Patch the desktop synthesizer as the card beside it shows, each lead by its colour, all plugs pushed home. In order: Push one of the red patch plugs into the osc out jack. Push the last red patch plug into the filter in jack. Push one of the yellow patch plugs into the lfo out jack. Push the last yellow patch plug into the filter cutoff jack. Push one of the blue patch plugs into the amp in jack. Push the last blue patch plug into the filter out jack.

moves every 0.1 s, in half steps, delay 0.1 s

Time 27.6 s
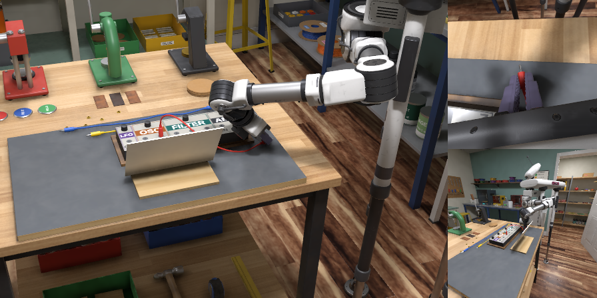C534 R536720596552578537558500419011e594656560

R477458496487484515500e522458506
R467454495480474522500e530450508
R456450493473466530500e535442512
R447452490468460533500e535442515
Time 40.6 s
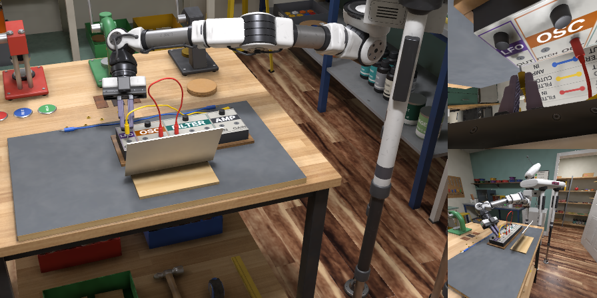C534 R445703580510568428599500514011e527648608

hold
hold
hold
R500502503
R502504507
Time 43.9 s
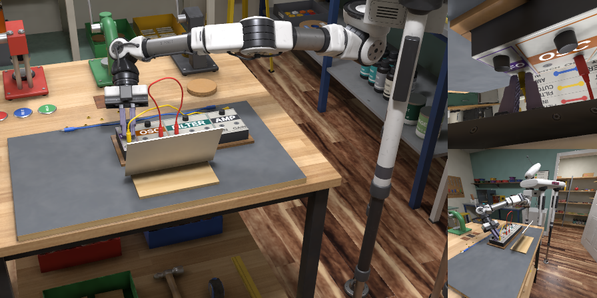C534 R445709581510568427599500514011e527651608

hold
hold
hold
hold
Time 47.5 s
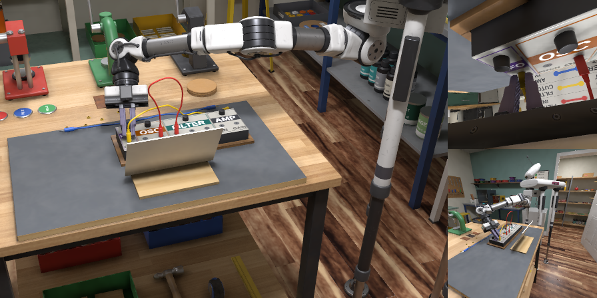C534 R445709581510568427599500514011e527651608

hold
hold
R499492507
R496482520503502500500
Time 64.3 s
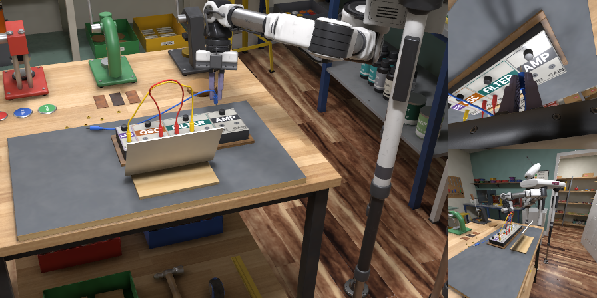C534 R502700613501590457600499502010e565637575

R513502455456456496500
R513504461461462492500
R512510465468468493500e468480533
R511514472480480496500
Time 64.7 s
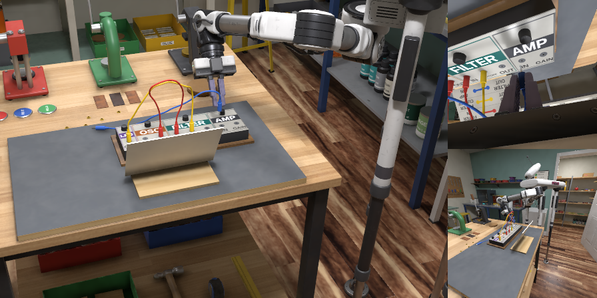C534 R504701605519575437596500529010e557634582

R507514480490488496500
hold
hold
hold
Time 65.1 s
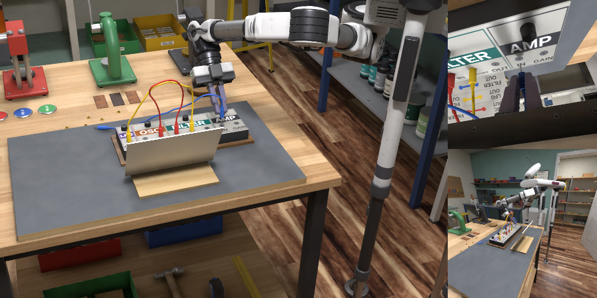C534 R505703602524572434594500534010e555634583

hold
R500502500
R501506499
R501512499
R501512499499500501500
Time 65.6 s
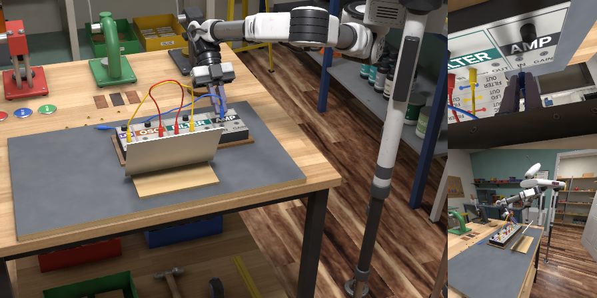C534 R505703602524572434594500534010e555634582

R500510500
R499508501
R499510501
R500512500
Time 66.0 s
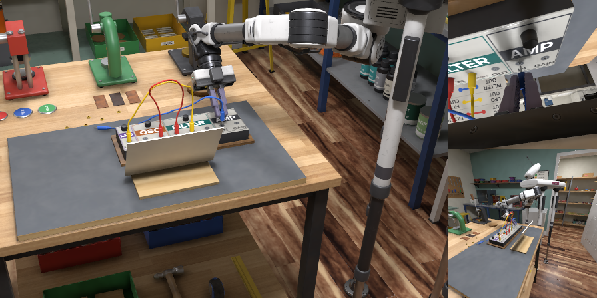C534 R505706602524571434594500534010e554635582

R500514500
R500512500
R500514500
R500516500
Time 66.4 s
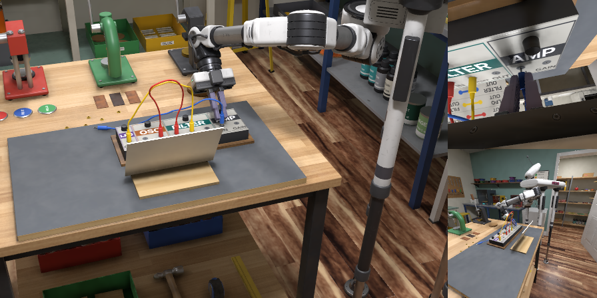C534 R505708602524571434594501534010e554636582

R500514500
R500518500
R500520500
R500520500
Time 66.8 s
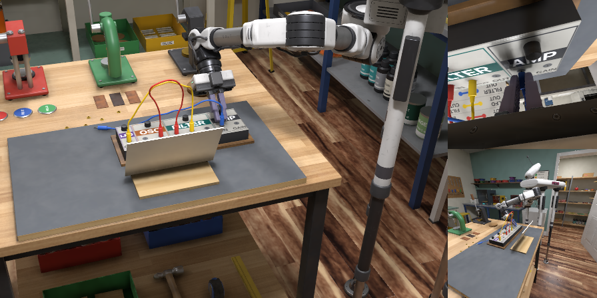C534 R505709602524571433594501534010e553637582

hold
hold
R500510500
R500502500503500500500
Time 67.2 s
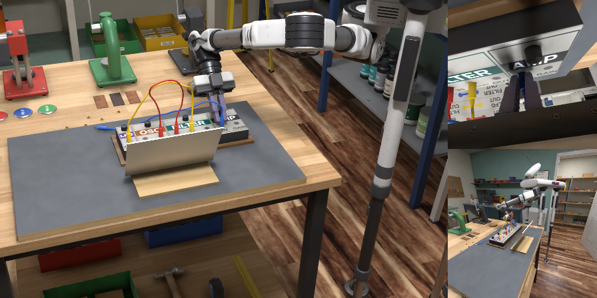C534 R505710602524570433594501534010e553637582

hold
hold
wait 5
R500502500501500499516
hold
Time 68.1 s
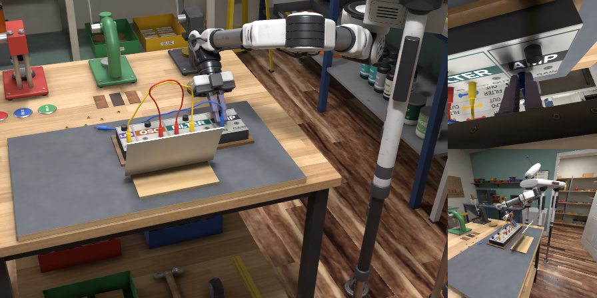C534 R505710602524571433594501534010e553637582

hold
hold
hold
hold
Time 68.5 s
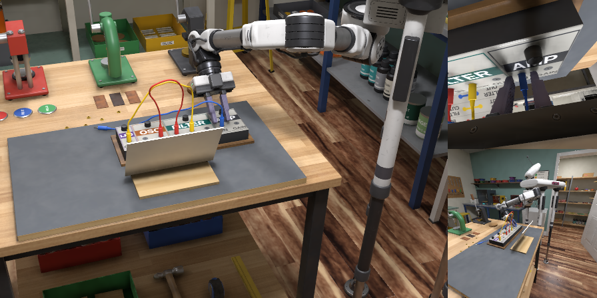C534 R505710602524571434594500534026e553637582

R498494506501500501500
R494482519501498501500
R488468535507494504500
R482458551516488506500
R472458555526478510503
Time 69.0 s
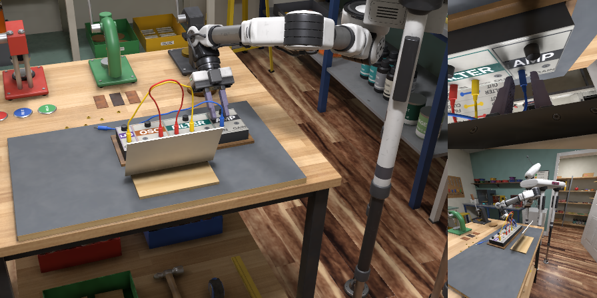C534 R504707605524573436594500535026e552636583

R457462555536470516500
R439472542541464523500
R418484523543462527500
R401494506542460532500
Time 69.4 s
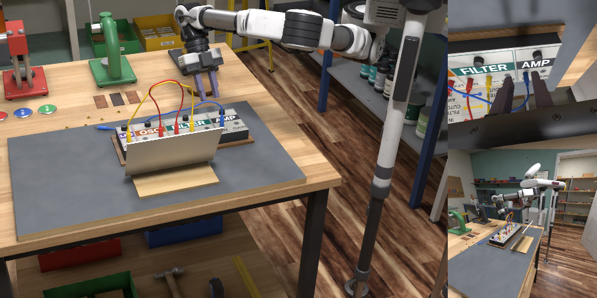C534 R494699616524590463583500555029e551638583

R389502492542460534500
R383506484539460537500
R380506482535460542500
R379506483532460545500
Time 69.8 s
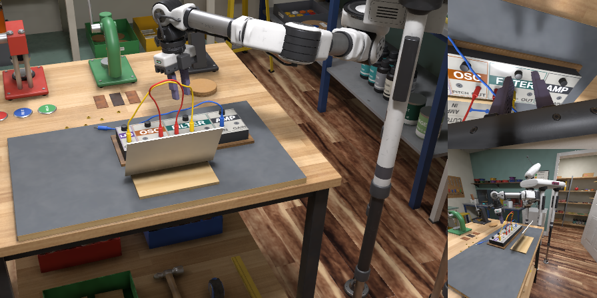C534 R475699615511599491567500574029e550645581

R379506483530460548500
R384512483527462548500
R393516482523460550500
R406528486519460551500
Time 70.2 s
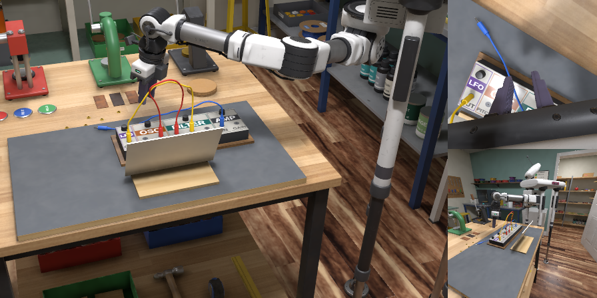C534 R448700611475596512542500591029e550655578

R420538488516460551500
R437542492511466547500
R453540493507472541500
R470530498505482528500
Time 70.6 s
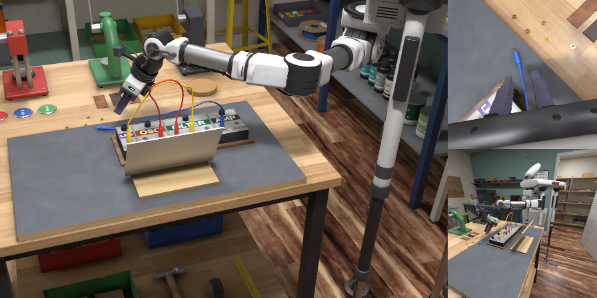C534 R433707608443581510517500599029e553663574

R487516499501490514500
hold
hold
hold
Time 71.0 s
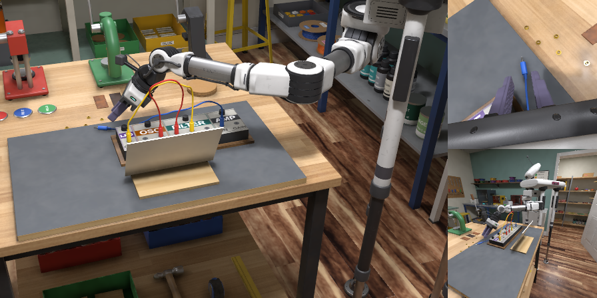C534 R430710608435576506510501600029e554665573

R492512503501502499495
R482522505
R473534506
R473536503500500497500
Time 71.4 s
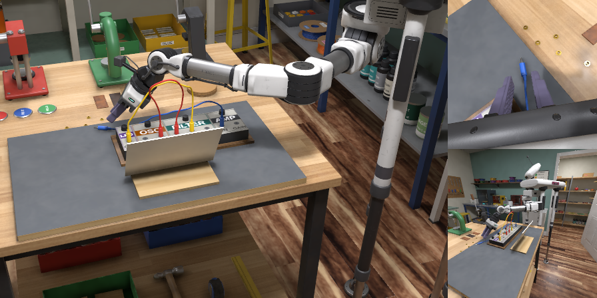C534 R429712608436576507511500599024e552666574

R476534503
R480526504
R485520502
R490516502
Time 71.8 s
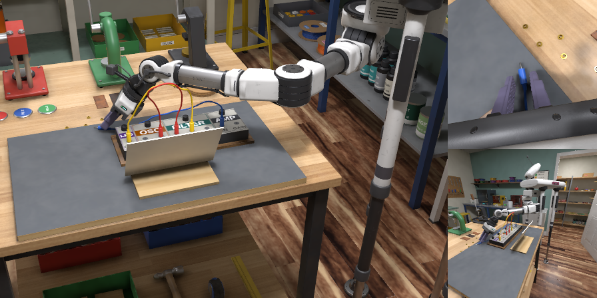C534 R424719609437577507511500599024e547670578

R494508500
hold
hold
R500500500500500500476
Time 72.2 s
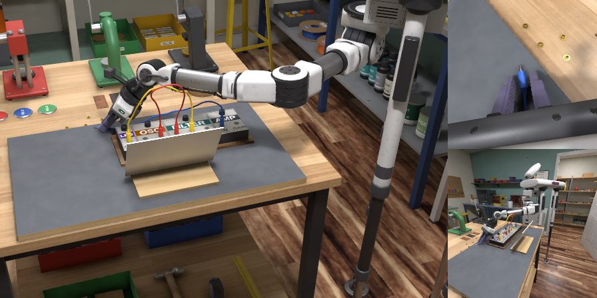C534 R422721609436577507511500599024e547671579

hold
hold
hold
hold
hold
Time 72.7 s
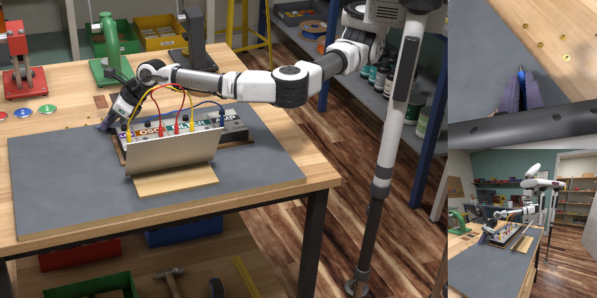C534 R422721609436577507511500599011e547671579

hold
hold
R504484501500502494500
R509466502498506490500
R517446505496514480500
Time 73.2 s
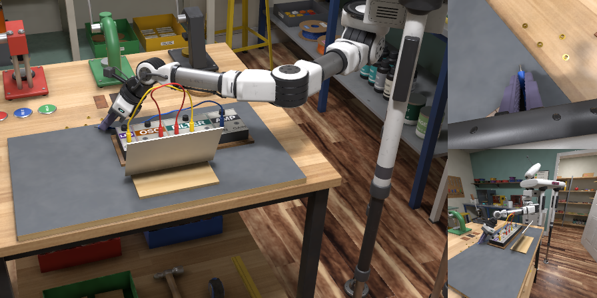C534 R423718609439579508513500599010e546669579

R529440507494522471500
R544438507490530459500
R560446508486536453500
R578460505483538450500
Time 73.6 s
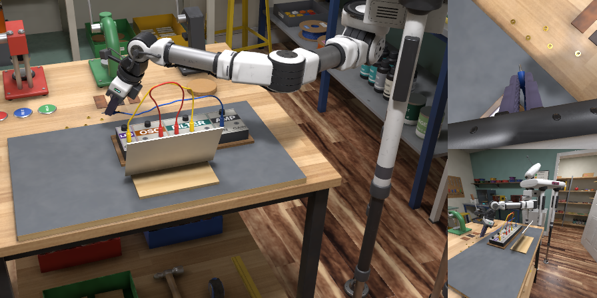C534 R432706611463592512531500595010e542660584

R591474500479538452500
R600488495475536453500
R603494495472538454500
R606496495469538454500
